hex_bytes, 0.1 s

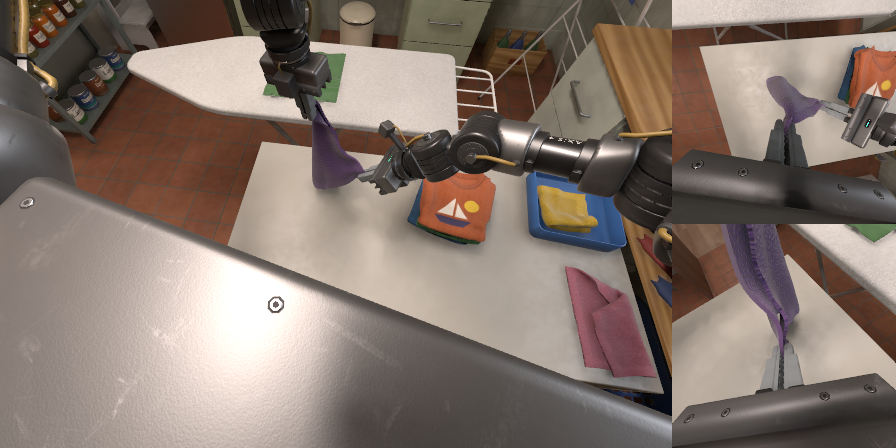R 70 584 415, -56 76 33, 50 -1 86, 3. L -55 426 458, 14 99 4, 88 -11 -46, 3. Base. Camera 1529, 0 90 44, 100 0 0

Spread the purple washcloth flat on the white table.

7F484277D82E7907C7FF38127E38217B57DF7F7FFF800800800
